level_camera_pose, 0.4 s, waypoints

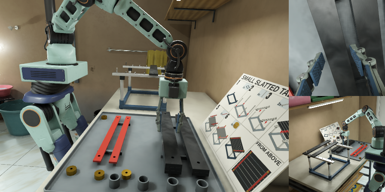R 107 296 616, 0 100 0, 100 0 -5, 58. Base. Camera 362, 1 28 96, 100 -5 0
R527574404500600500600500495058 B500500500

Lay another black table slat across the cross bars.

R527574404500600500600500494035 B500501500
